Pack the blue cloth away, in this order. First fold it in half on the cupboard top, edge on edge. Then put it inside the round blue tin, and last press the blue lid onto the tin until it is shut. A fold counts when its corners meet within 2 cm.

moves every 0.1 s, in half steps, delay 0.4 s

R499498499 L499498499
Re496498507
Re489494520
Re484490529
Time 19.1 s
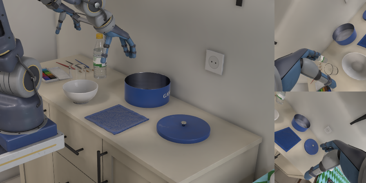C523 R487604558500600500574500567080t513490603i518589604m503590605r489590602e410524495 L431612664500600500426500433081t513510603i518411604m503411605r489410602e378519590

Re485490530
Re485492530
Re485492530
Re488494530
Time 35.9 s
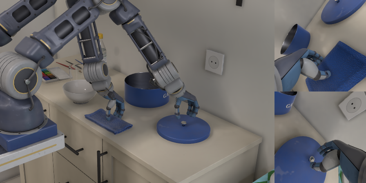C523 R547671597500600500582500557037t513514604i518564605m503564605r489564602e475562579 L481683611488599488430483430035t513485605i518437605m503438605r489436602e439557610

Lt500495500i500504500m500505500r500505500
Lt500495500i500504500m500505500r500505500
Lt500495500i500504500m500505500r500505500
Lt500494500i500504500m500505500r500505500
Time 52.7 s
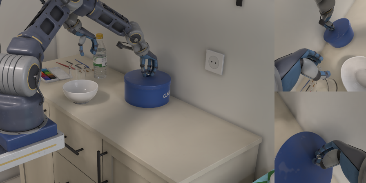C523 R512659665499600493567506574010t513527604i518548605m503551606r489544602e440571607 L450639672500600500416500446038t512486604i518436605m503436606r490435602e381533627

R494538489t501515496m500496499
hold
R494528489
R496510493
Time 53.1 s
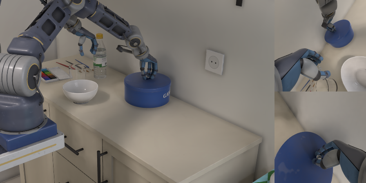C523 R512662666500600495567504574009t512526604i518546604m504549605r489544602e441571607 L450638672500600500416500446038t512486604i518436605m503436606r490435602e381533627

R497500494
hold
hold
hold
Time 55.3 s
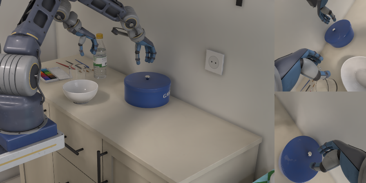C523 R505639655499600494567505574040t513513605i518566605m503566605r489565602e430550596 L450639672500600500416500446038t512486604i518436605m503436606r490435602e381533627

R491496489
hold
hold
hold
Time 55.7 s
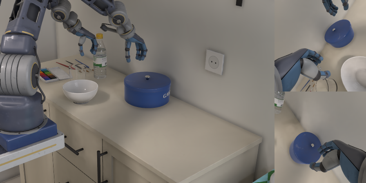C523 R497634644499600494567505574040t513513605i518566605m503566605r489565602e425542588 L450639672500600500416500446038t512486604i518436605m503436606r490435602e381533627

hold
hold
hold
hold
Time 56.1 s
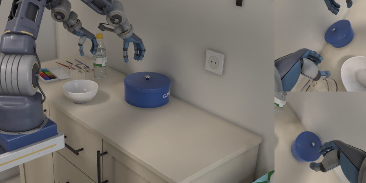C523 R496633642499600493567506574040t513513605i518566605m503566605r489565602e425541587 L450638672500600500416500446038t512486604i518436605m503436606r490435602e381533627

hold
hold
hold
hold
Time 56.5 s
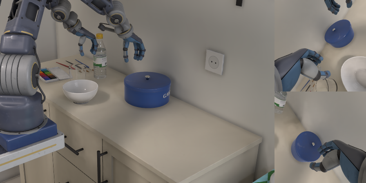C523 R496634643499600493567506574040t513513605i518566605m503566605r489565602e425541587 L450639672500600500416500446038t512486604i518436605m503436606r490435602e381533627

hold
hold
hold
hold
hold
hold
hold
hold
R499498499
done
